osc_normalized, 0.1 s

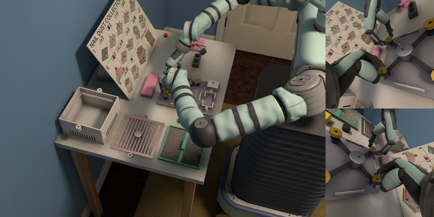R 534 -54 48, -1 -1 -100, 62 78 -1, 17, tips 12 25 104, 20 53 105, 5 55 105. L 534 56 47, -1 1 -100, -70 72 1, 16, tips 14 -24 104, 20 -53 105, 5 -54 105. Base. Camera 287 992 1166, 17 -60 -78, -96 -28 1

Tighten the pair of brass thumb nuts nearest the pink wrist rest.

[0.000, 0.000, 0.000, -0.001, 0.000, -0.307, 0.96, 0.000, 0.000, 0.000, 0.000, 0.000, 0.000, 0.000, 0.000, 0.000, 0.000, -0.001, 0.003, 0.005, -0.001, -0.303, 0.96, 0.000, 0.000, 0.000, 0.000, 0.000, 0.000, -0.002, 0.007, -0.005, 0.000, 0.000, 0.000]
